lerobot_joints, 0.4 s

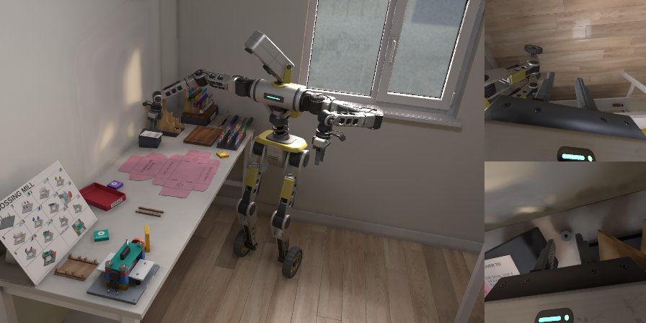R joints 84 96 -119 54 108 -53 28, 205 -760 58, 5 -17 -98, -96 -29 0, 40. L joints 75 87 -66 121 95 -97 -55, 331 369 229, 0 -2 -100, 100 0 0, 40. Torso joints 445. Base. Camera 2057 938 1072, -78 -44 -44, -52 85 6
{"right_j1.pos": 83.6, "right_j2.pos": 96.1, "right_j3.pos": -119.3, "right_j4.pos": 54.1, "right_j5.pos": 108.1, "right_j6.pos": -53.2, "right_j7.pos": 27.9, "right_grip.pos": 36, "left_j1.pos": 74.6, "left_j2.pos": 86.9, "left_j3.pos": -66.0, "left_j4.pos": 121.5, "left_j5.pos": 94.6, "left_j6.pos": -97.4, "left_j7.pos": -55.0, "left_grip.pos": 37, "t1.pos": 445.0, "forward.pos": 0.0, "left.pos": 0.0, "turn_left.pos": 0.0}

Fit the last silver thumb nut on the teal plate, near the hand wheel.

{"right_j1.pos": 78.0, "right_j2.pos": 89.1, "right_j3.pos": -128.7, "right_j4.pos": 46.8, "right_j5.pos": 125.4, "right_j6.pos": -45.9, "right_j7.pos": 20.8, "right_grip.pos": 36, "left_j1.pos": 74.6, "left_j2.pos": 86.9, "left_j3.pos": -66.0, "left_j4.pos": 121.5, "left_j5.pos": 94.6, "left_j6.pos": -97.4, "left_j7.pos": -55.1, "left_grip.pos": 37, "t1.pos": 445.0, "forward.pos": 0.0, "left.pos": 0.0, "turn_left.pos": 0.0}
